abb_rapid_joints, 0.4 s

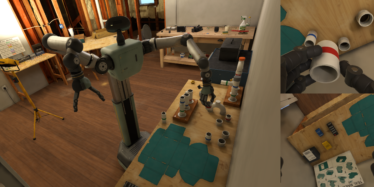R joints 11 135 -1 108 -74 42 31, 405 -499 603, 16 -1 -99, 14 99 1, 126, tips 0 -75 145, 23 74 147, 0 74 147, -23 74 147. L joints 102 35 -122 76 -54 9 26, 688 264 281, 24 -9 -97, 32 95 0, 35, tips 0 24 144, 23 -16 144, 0 -29 147, -23 -19 146. Torso joints 914. Base. Camera 1164 -714 1102, -67 50 -55, 66 74 -13
T_ROB_R: MoveAbsJ [11.5,135.4,-1.4,108.0,-74.2,42.3,30.7], vmax, fine, tool0;
T_ROB_R: g_MoveTo 126.1;
T_ROB_R: Set_thumb [0.0,-75.3,145.1];
T_ROB_R: Set_index [23.0,73.7,146.7];
T_ROB_R: Set_middle [0.0,73.7,146.7];
T_ROB_R: Set_ring [-23.0,73.7,146.7];
T_ROB_L: MoveAbsJ [102.0,34.9,-122.1,76.4,-53.6,9.3,26.0], vmax, fine, tool0;
T_ROB_L: g_MoveTo 35.0;
T_ROB_L: Set_thumb [0.0,24.2,144.0];
T_ROB_L: Set_index [23.0,-16.0,143.8];
T_ROB_L: Set_middle [0.0,-28.5,146.8];
T_ROB_L: Set_ring [-23.0,-19.5,145.7];
Set_torso [914.3];
Set_base [0.0,0.0,0.0];

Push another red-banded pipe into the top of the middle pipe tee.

T_ROB_R: MoveAbsJ [11.3,135.4,-1.3,107.9,-74.1,42.3,30.7], vmax, fine, tool0;
T_ROB_R: Set_ring [-23.0,73.6,146.8];
T_ROB_L: MoveAbsJ [106.2,52.4,-121.8,103.1,-58.4,-4.1,45.5], vmax, fine, tool0;
T_ROB_L: g_MoveTo 20.1;
T_ROB_L: Set_thumb [0.0,3.4,136.5];
T_ROB_L: Set_index [23.0,-12.9,143.0];
T_ROB_L: Set_middle [0.0,-5.3,139.2];
T_ROB_L: Set_ring [-23.0,-8.9,142.5];
Set_base [-0.1,0.2,0.0];
